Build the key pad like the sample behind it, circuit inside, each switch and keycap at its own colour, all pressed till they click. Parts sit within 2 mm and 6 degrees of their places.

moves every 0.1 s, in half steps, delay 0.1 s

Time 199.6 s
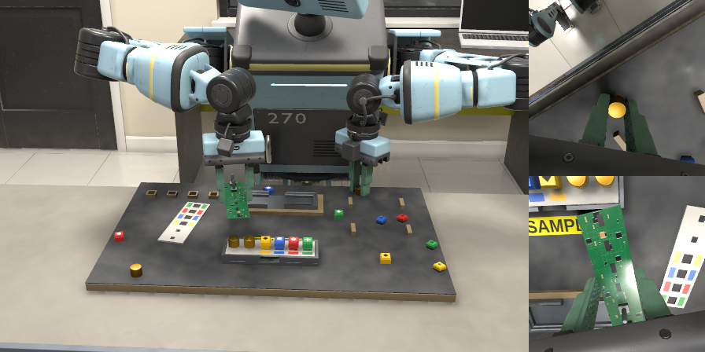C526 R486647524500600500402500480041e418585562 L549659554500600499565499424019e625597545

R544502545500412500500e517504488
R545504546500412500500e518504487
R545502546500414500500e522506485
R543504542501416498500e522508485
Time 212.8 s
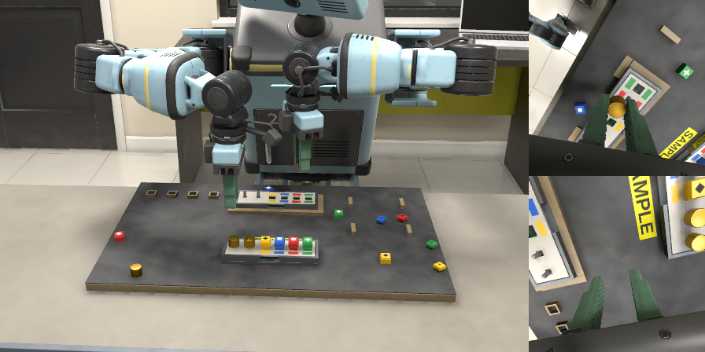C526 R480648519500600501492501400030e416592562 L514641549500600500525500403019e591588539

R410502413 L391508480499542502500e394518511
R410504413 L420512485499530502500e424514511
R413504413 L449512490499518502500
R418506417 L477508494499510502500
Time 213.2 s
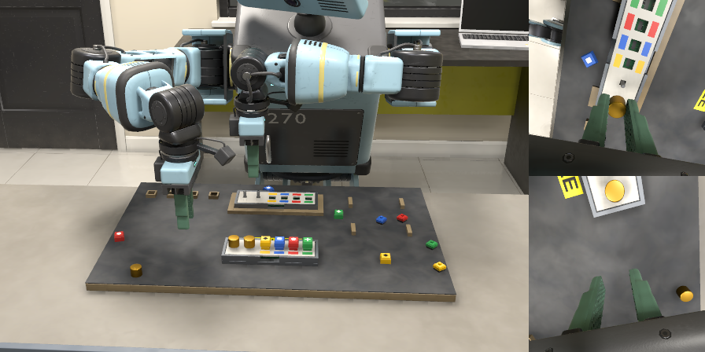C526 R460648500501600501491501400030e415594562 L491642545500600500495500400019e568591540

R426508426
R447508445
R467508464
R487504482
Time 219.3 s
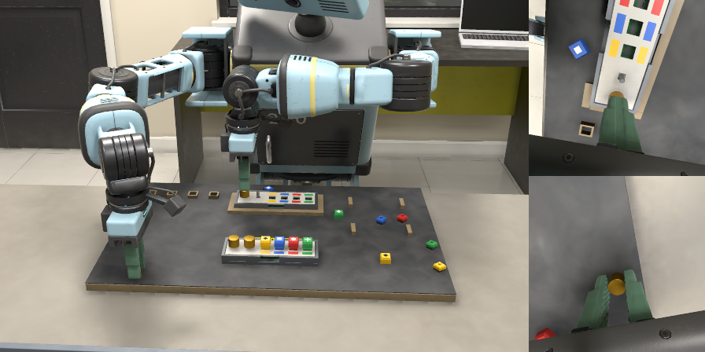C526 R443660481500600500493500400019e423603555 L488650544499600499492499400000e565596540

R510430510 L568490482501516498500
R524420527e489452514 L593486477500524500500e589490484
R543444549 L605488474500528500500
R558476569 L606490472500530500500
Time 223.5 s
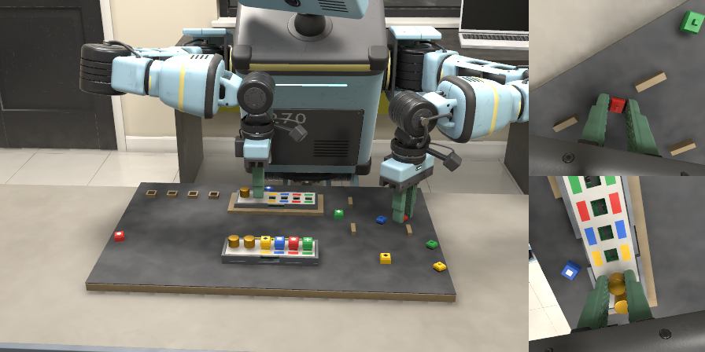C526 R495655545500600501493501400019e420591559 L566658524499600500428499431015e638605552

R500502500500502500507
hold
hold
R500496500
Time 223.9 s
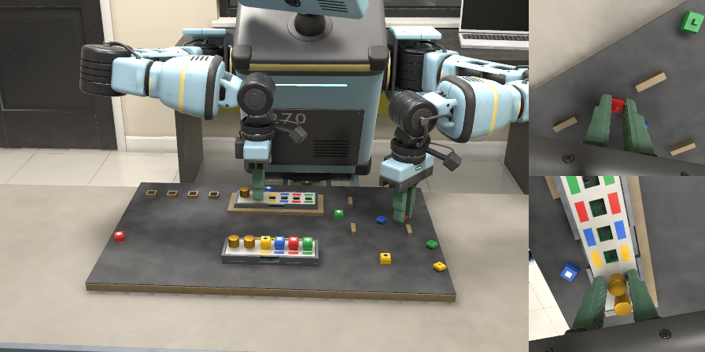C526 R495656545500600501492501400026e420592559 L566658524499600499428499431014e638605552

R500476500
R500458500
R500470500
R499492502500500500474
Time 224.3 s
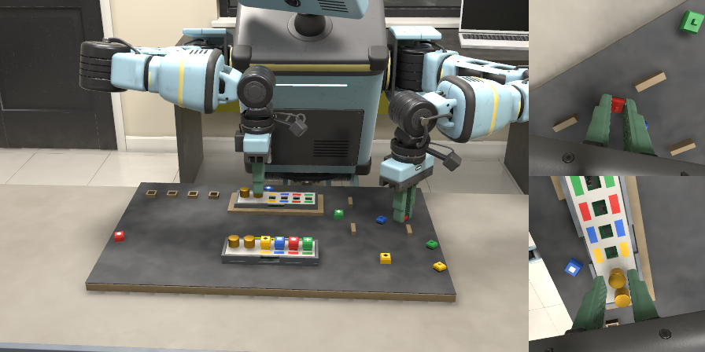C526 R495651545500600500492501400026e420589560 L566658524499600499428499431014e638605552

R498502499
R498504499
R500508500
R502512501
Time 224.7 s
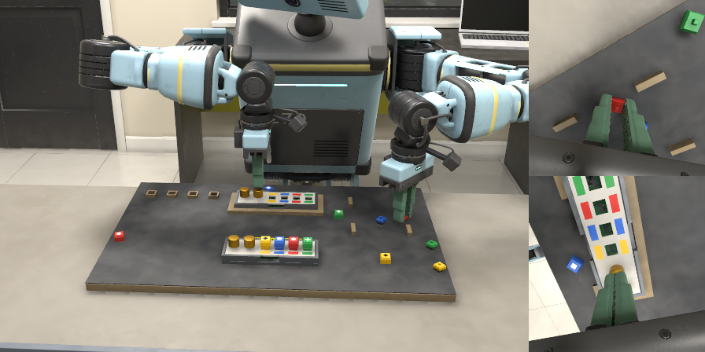C526 R495650545500600501492501400000e420589560 L566658524499600499428499431014e638605552

R500516500
R500520500
R500524500
R500530500
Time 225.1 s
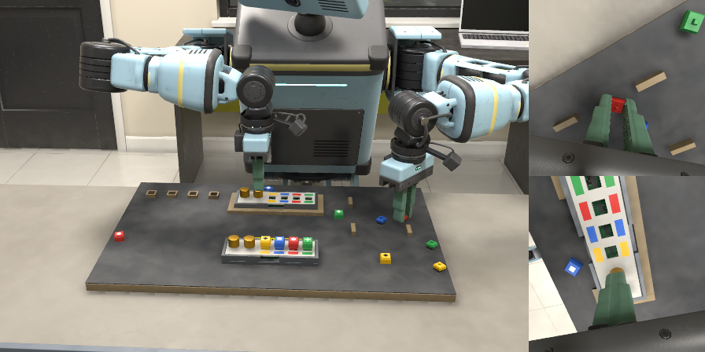C526 R495652545501600500492500400000e420590560 L566658524499600499428499431014e638605552

R499532502
hold
hold
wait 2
L499500494
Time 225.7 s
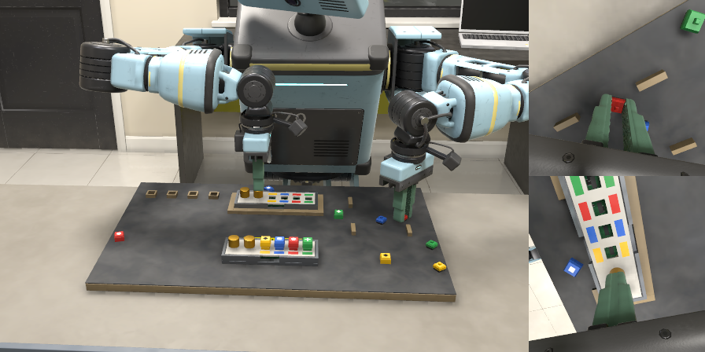C526 R495652545501600499492499400000e420590560 L566658524499600499428499431014e638605552

hold
hold
hold
R485512493504498501530 L500480497
R464494484504494501500e476498517 L497458498
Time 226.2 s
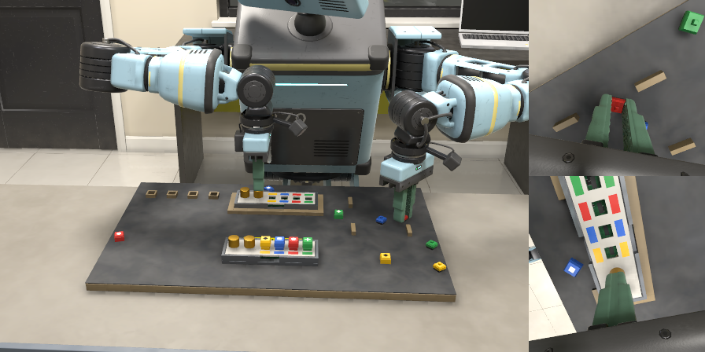C526 R495652545501600499492499400000e420590560 L566658524499600499428499431014e638605552

R431488468502492501500e453498534 L485446503500494500500
R410484456500490500500e438504545 L467444512500488500500
R396488451500488500500e437512550 L440460521500476500500
R391490447500486500500e443516549 L416482528500466500500
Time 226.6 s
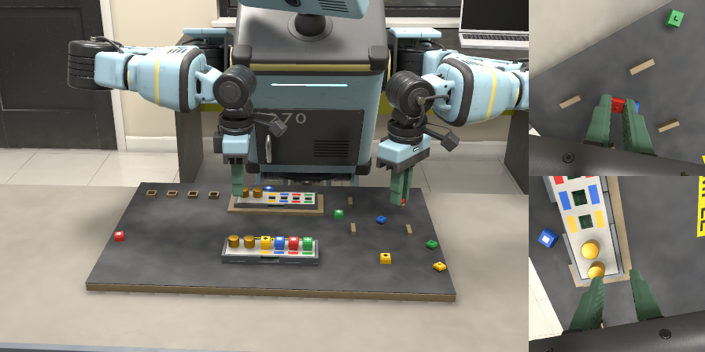C526 R482650538500600501498501400030e411591566 L563647525499600499431499428014e635600551

R390494443500486500500e451516545 L403494532501460498500
R390496446500486500500e462516539 L397496536502458501500
R389498447499484502500e468516534 L396500537502456501500
R391500447499484502500e476514527 L397502536500456500500
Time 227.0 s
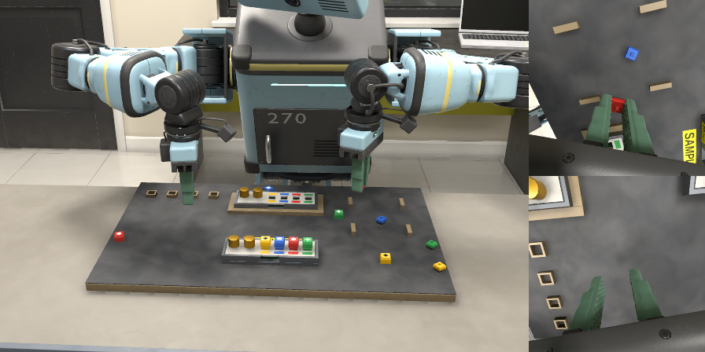C526 R458648526501600501508501400030e400594576 L542644532499600499454499411014e619595542

R396504448500486500500e485506519 L400506536500458500500
R403506451499488502500 L408508532500462500500
R429506464499492502500 L433508523499472502500
R458508479499494502500 L460510514500484503500
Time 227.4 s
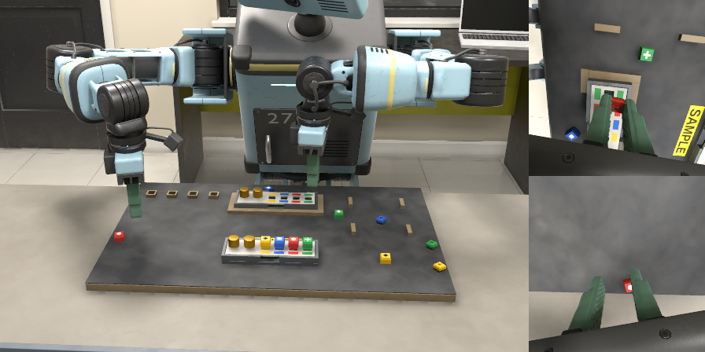C526 R435649514500600501519501402030e396597580 L520645540500600500484500401014e597593538

R483504489 L482506506500492503500
hold
R500500500500500500500 L500500500500500500500
hold
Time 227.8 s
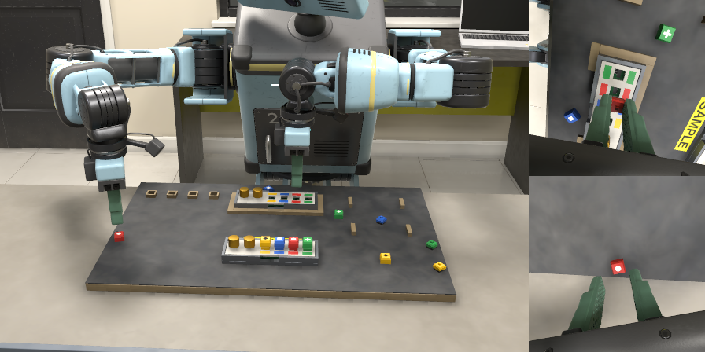C526 R430650511500600500522500402030e396598580 L515646542499600499492499400014e592593537

hold
hold
L502500501
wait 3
R501518498 L500510503
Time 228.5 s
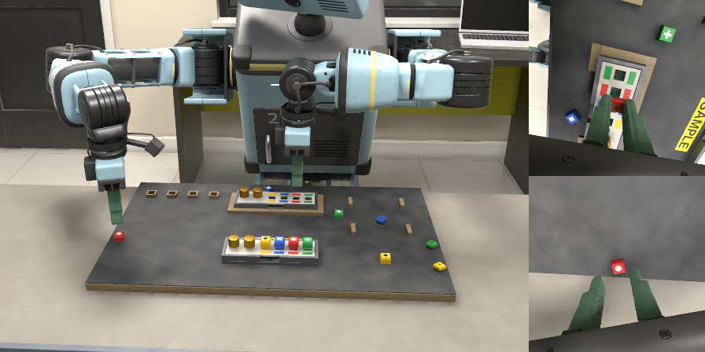C526 R430650512500600500522500402030e396598581 L515646542499600500492500400014e592593537

R501536496 L500520503
R500544497 L499528502
R500538500 L500528500e501508498
R499528502 L500522500
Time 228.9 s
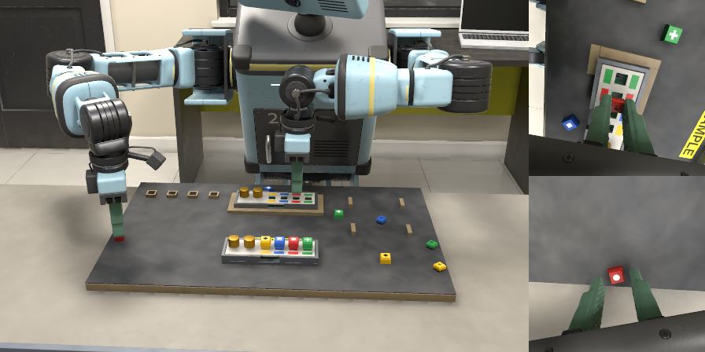C526 R430657511500600501522501402030e396600580 L515651542499600500492500400014e592595537

R500516500 L500514500
R500508500 L500516500
R500504500 L500518500
L502524501
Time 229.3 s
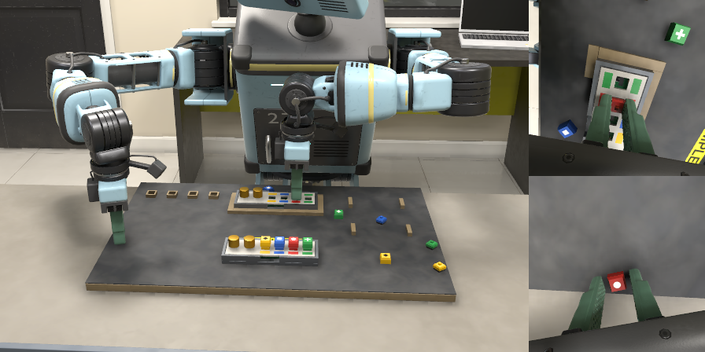C526 R430660511500600500522500402030e396602580 L515654542499600500492499400014e592597537

L502530501
L502532501
hold
hold
hold
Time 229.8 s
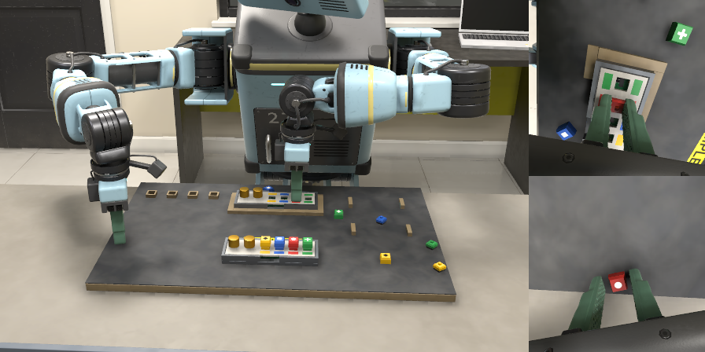C526 R430660511500600500522500402030e396602580 L515655542499600499492499400014e592597537

hold
hold
R499500494
hold
R500502497
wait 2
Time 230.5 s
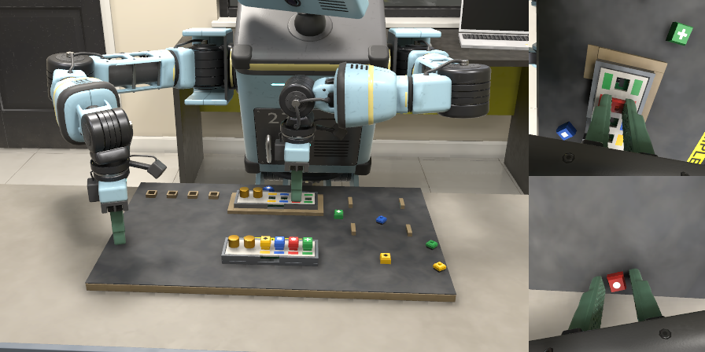C526 R430660511500600500522500402030e396602580 L515655542499600499492499400014e592598537

R500502497500500500479 L503516500
L503504500501500498516
L503502500501500498500
hold
hold
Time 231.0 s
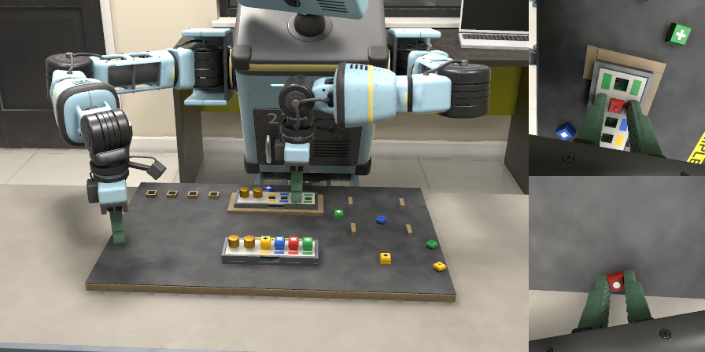C526 R430661511500600500522500402017e396602580 L515655542499600500492499400030e592597537

L500498503
R500500500 L500482503
L503464500
L515462491500506500500
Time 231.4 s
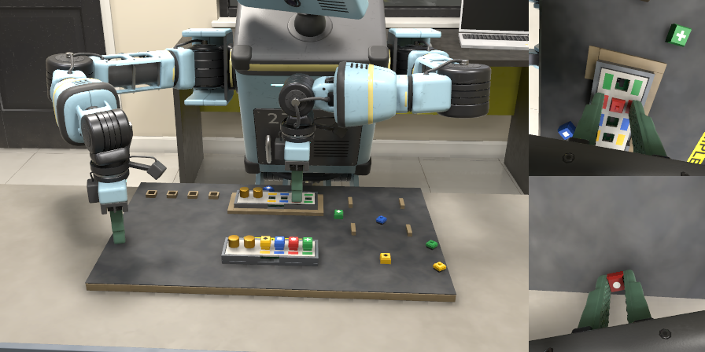C526 R430661511500600500522500402017e396602580 L515653542499600500492500400030e592597537

L531468484500512500500e532484505
L559480470500522500500e561492507
L585488458500532500500e585504512
L601496450500538500500e596512518
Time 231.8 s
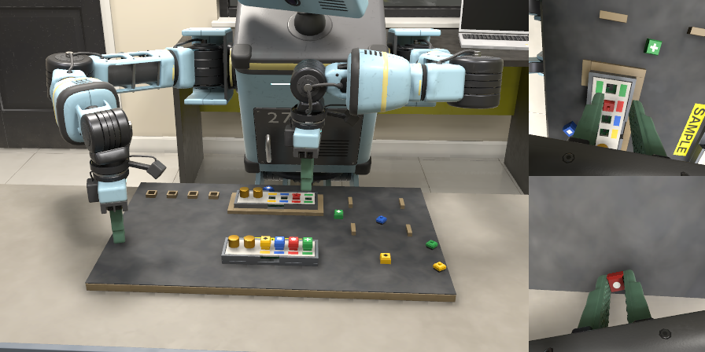C526 R430660511500600500522500402017e396602580 L522646539499600499482499402030e600594538

L605500448500540500500e594514523
L603504451500540500500e590516528
L593510457501536498500
L569510465498526499500
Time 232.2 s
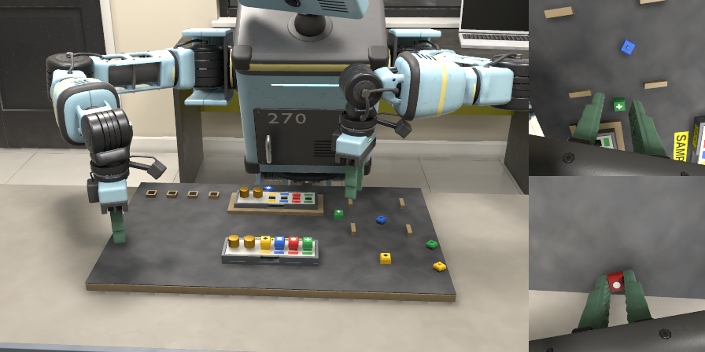C526 R430660511500600500522500402017e396602580 L545646528499600500454499411030e621597543

L541512477498518499500
L519506489
hold
L500500500
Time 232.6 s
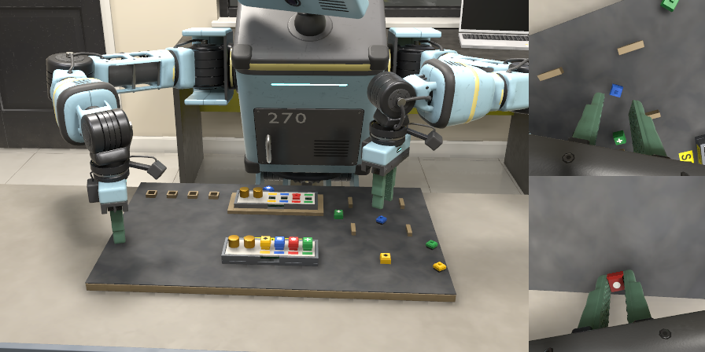C526 R430661511500600500522500402017e396602580 L555648522499600499442499419030e629600546

hold
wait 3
R500500503
hold
hold
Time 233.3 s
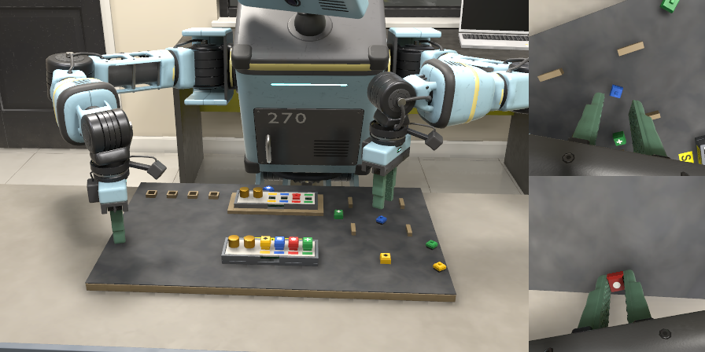C526 R430661511500600500522500402017e396602580 L555648522499600499442499419030e629600546

hold
L500516500500506500500
L500534500500510500500
L502538501
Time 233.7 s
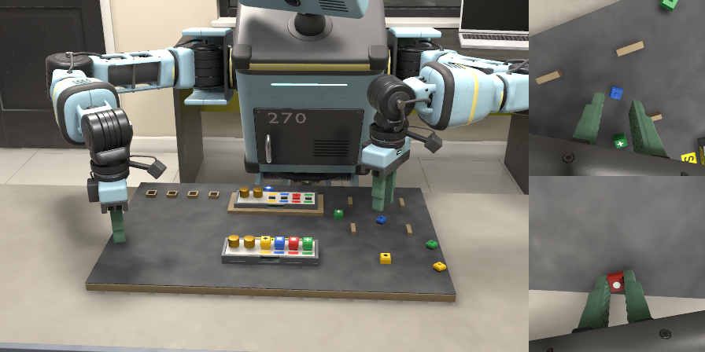C526 R430660511500600500522500402017e396602580 L555650522500600499440499420030e629600546

L500534500
L500526500
L500516500
L500506500
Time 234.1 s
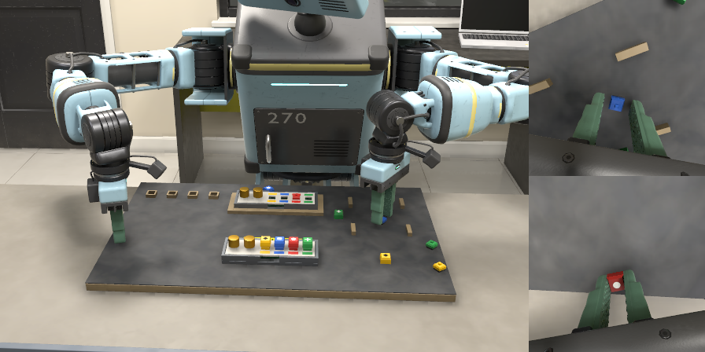C526 R430660511500600500522500402017e396602580 L555657522500600499439499421030e629604546

L500504500
hold
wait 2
L500498500500500500478
hold
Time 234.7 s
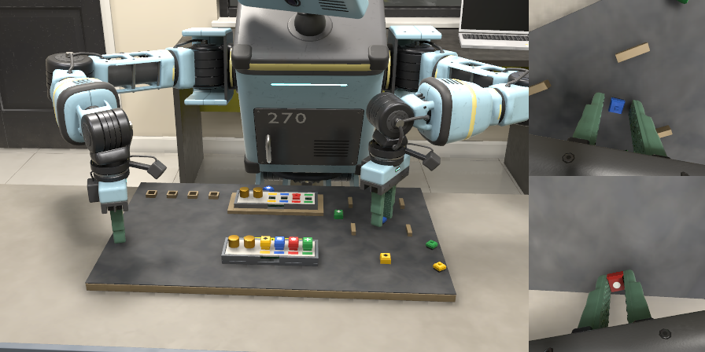C526 R430660511500600500522500402017e396602580 L555658522499600499439499421030e629605546

hold
hold
hold
hold
L499490502
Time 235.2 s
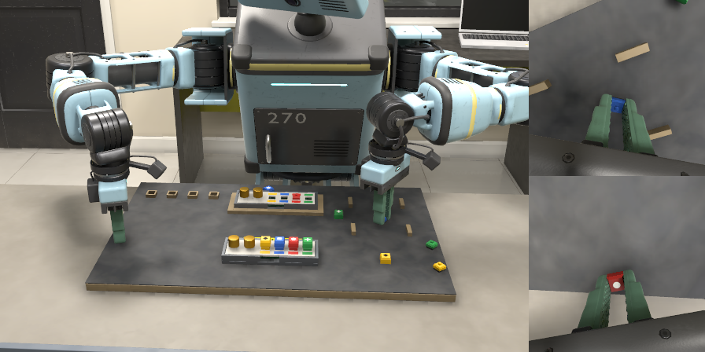C526 R430660511500600500522500402017e396602580 L555658522499600499439499421015e629605546

L499470502e497480500
L492452504500498500500e491470498
L477444510500492500500e481466492
L447452522501482498500e457468484
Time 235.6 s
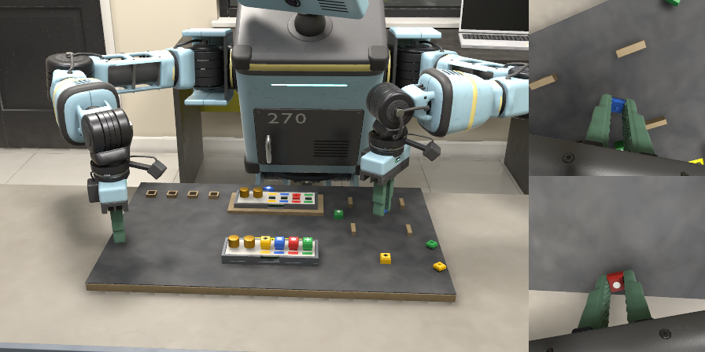C526 R430661511500600500522500402017e396602580 L555652523499600499439499421015e628601546

L415470537501470498500e430474472
L391488547500460500500e410480469
L381496551500456503500e394482472
L379502552502456501500e389484478
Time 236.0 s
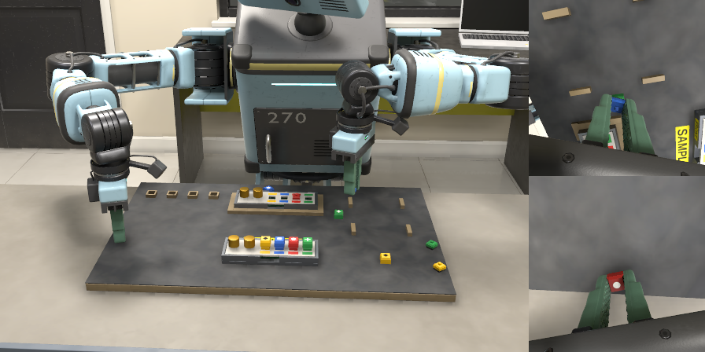C526 R430660511500600500522500402017e396602580 L538644530500600499457499410015e614595541

L383504550500458500500e388484487
L406508541500466500500
L436512529502476501500
L466508514500486503500
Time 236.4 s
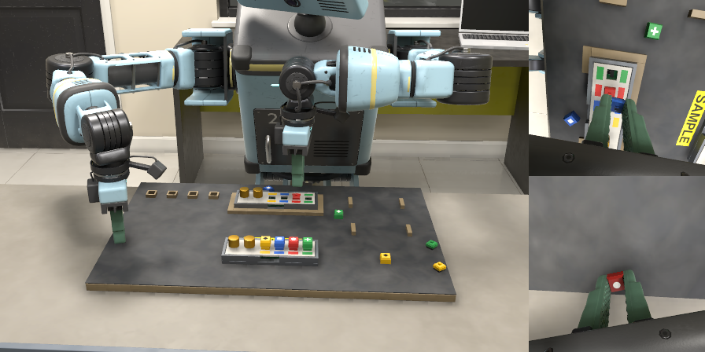C526 R430661511500600500522500402017e396602580 L513645541500600500486500401015e590592538

L489504504
hold
L500500500
hold
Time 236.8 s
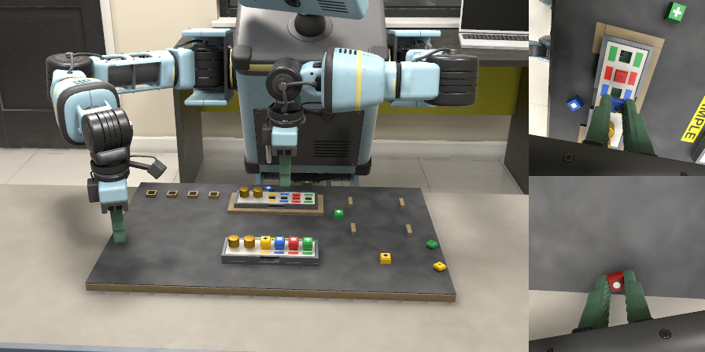C526 R430660511500600500522500402017e396602580 L509646542499600500492500400015e586592538

L500506500
L500516500
L499522502
L499526502
L500524500
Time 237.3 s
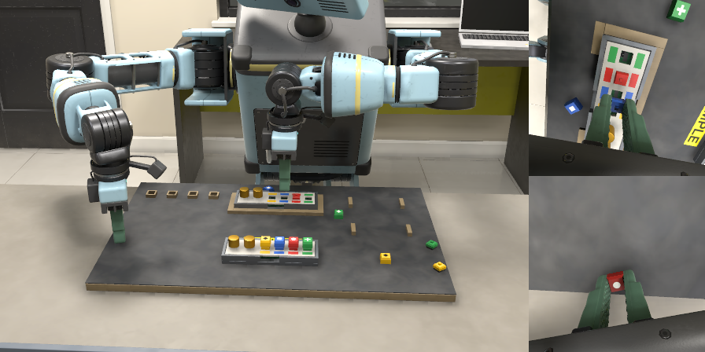C526 R430661511500600500522500402017e396602580 L509649543499600500492500400015e586594537

L500518500
L500516500
L500516500
L500520500
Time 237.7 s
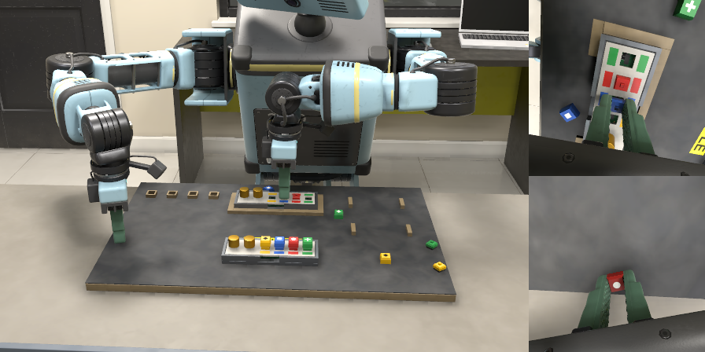C526 R430660511500600500522500402017e396602580 L508654543499600500492500400015e586597537

L500528500
L500534500
hold
hold
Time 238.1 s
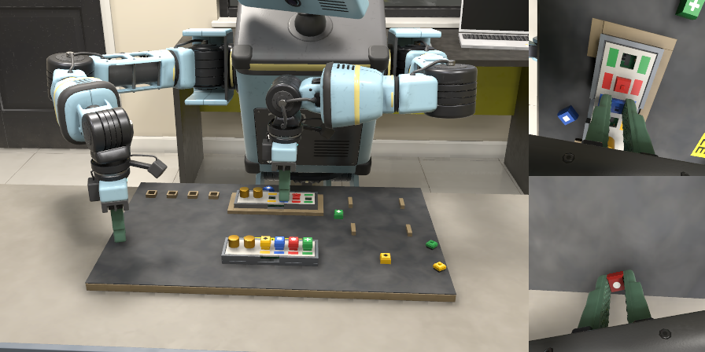C526 R430660512500600500522500402017e396602580 L508655543499600499492499400015e586598537

L500516500e497498500
L501504498501500498516e497494500
L500502500
hold
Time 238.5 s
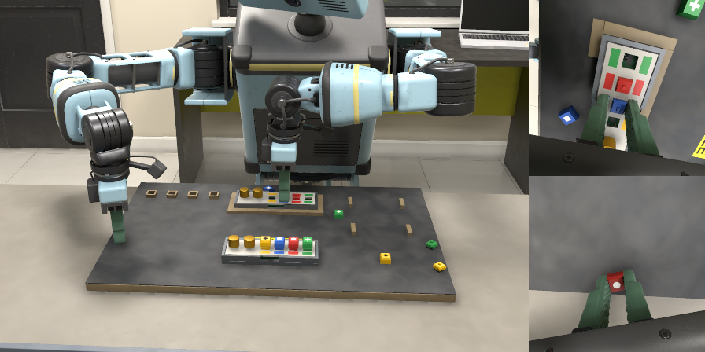C526 R430661511500600500522500402017e396602580 L508655543500600500492500400028e585597537

L501502498
R500496500
R500480500
R503460500 L501498498
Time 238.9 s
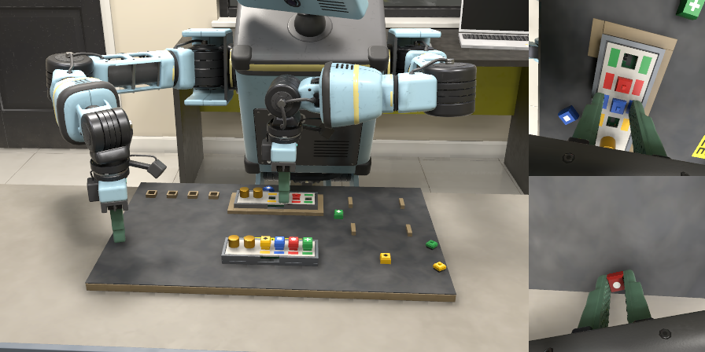C526 R430660511500600500522500402017e396602580 L508655543499600500492500400031e585597537

R516446505 L501482498
R536444513500504500500 L502464497500502500500
R567462525500508500500e511472493 L515462491500506500500
R595480535500510500500 L532472479500510500500
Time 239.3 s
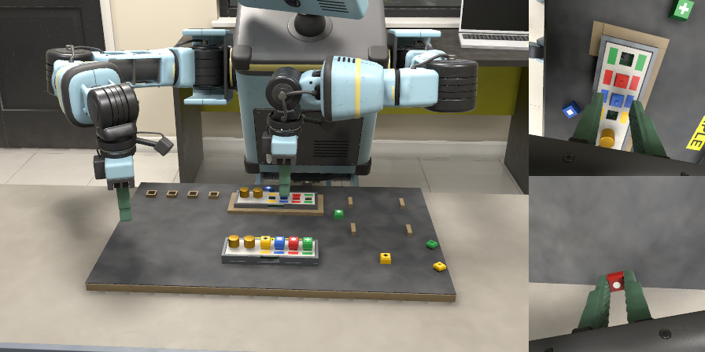C526 R435649513500600500519500402017e396598580 L509650542499600500491500400031e586595537

R614492540502510501500 L561482459500520500500e560496502
R620494542500510500500 L589488440500530500500e585498506
R623498544501512498500 L603494431500534500500e597508510
R622498546501512498500 L608496428500536500500e597514516
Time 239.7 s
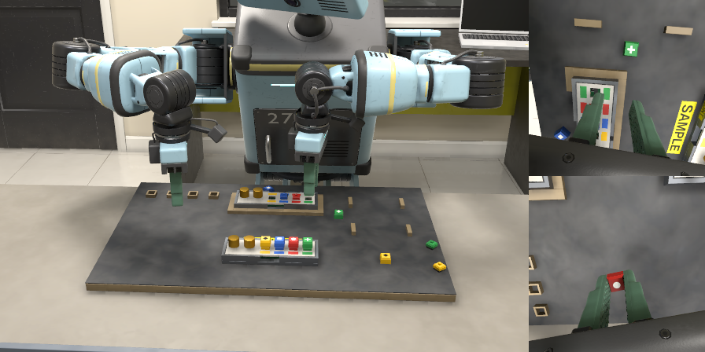C526 R460647522499600500512500401017e402593574 L524646532499600500474500404031e599594538

R622498543501512498500 L610498426498538499500e589516520
R622500543501512498500 L610500426498538499500e583512525
R622504543500512500500 L610502426500538500500e574514526
R619504543498512499500 L610504426500536500500e566514527
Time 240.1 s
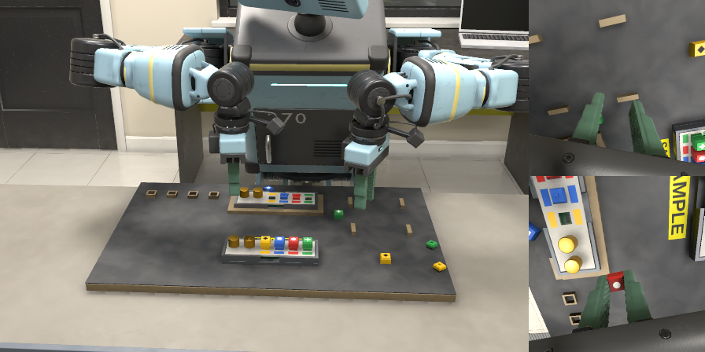C526 R487647532500600501503501400017e414589564 L548645516499600500448499415031e619597542

R614504542500512497500 L604508430498536499500e554512525
R604506539501512498500 L594508437498534499500
R577508528500508500500 L569508452498524499500
R548508517500504500500 L544508471500514500500
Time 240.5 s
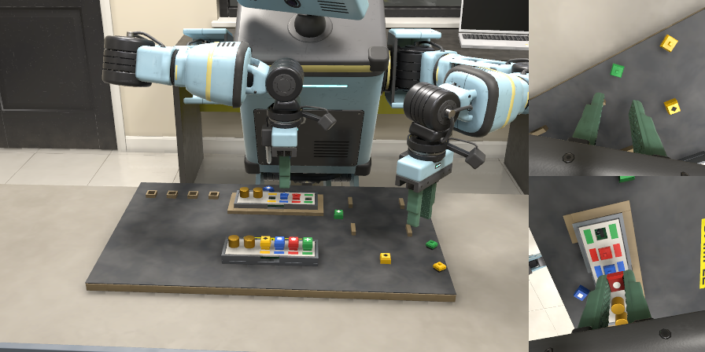C526 R511648541500600501494501400017e433586554 L570647501499600500428499430031e631600548

R519504508 L518506487500508500500
R504502501 L504502495
hold
R500500500
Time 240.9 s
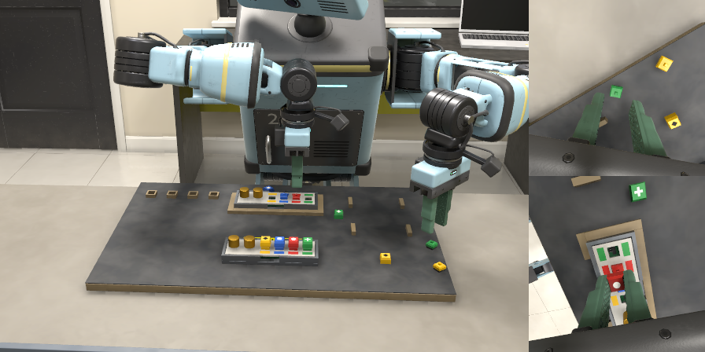C526 R515649543500600501493501400017e439586552 L574648499499600500425499434031e633601549

R500502500 L500502500
R498508499 L500516500498496499500
R498518499500502500500 L499532502498492499500
R498520499 L500538503
R500518500 L500534500
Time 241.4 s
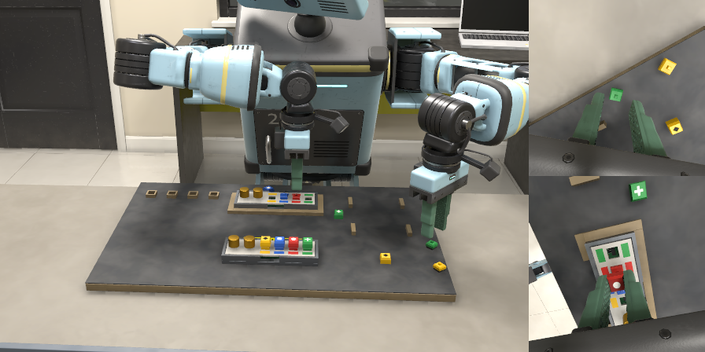C526 R515651543500600501492501400017e439587552 L574651499500600499427499432031e633603549

R500514500 L500524500
R500512500 L499514502
R500514500 L500506500
R500518500 L500504500
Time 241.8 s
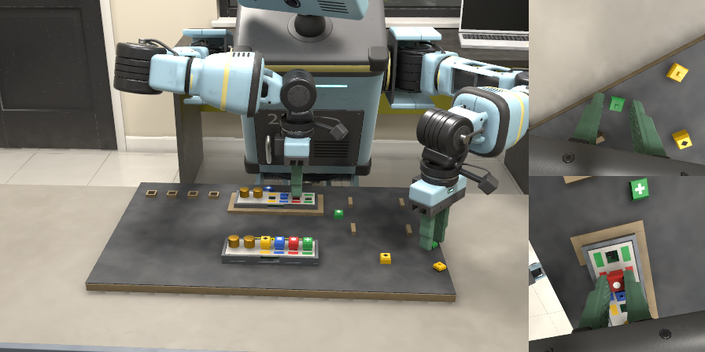C526 R515654543500600501492501400017e439589551 L574657499500600499427499432031e633606549

R500526500
R500534500
R502534501
hold
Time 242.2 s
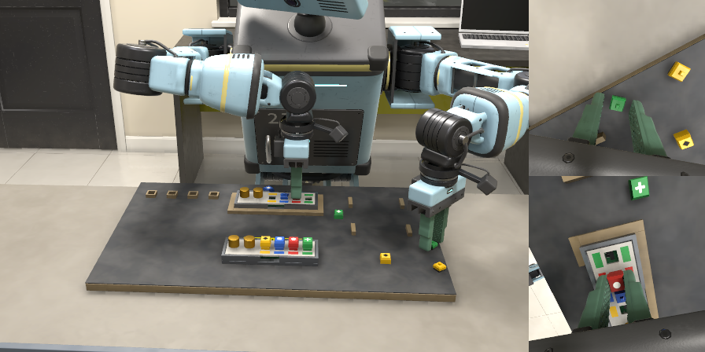C526 R515655543500600500492500400018e439589551 L574657499500600499427499432031e633606549

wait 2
L501500496
hold
L499502494
L501502496
hold
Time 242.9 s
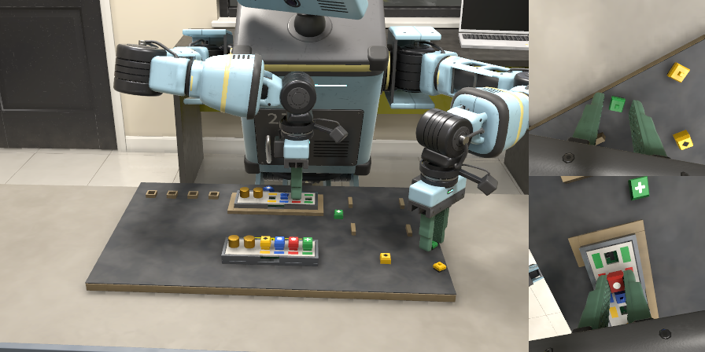C526 R515655543500600500492500400017e439590551 L574657499500600499427499432031e633606548

hold
R500516500
R500504500503498500513
R502502501
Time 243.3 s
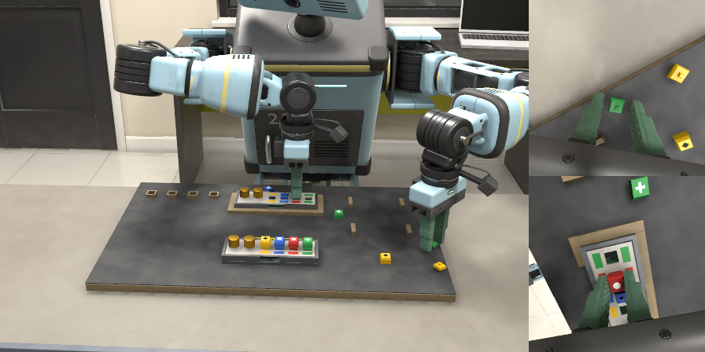C526 R515655543500600500492500400017e439590551 L574658499500600499427499432031e633606549

hold
R500498500
R500494500 L500500500500500500478
R501480498
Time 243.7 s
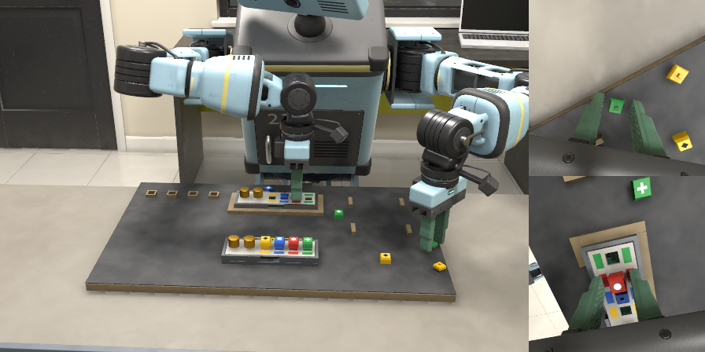C526 R515655543500600501493501400030e439590551 L574657498500600499427499432029e633606549

R500466497
R500468484
R500480464
R502488433e517498495
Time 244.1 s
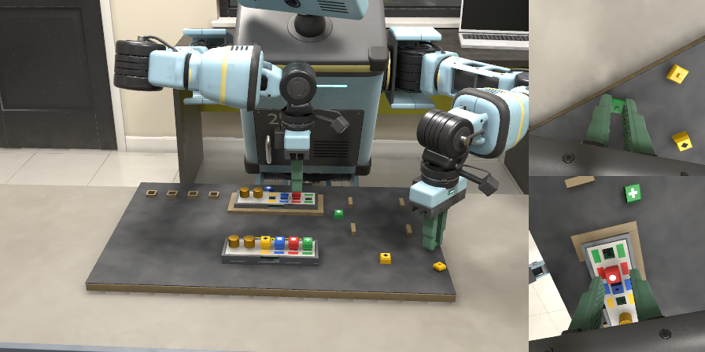C526 R515649540500600501493501400030e439587552 L574657498500600499427499432015e633606549

R502488404e523500493 L500498500
R503492387 L500480500e499484502
R504496383 L497460500
R501500386 L487446507500496500500
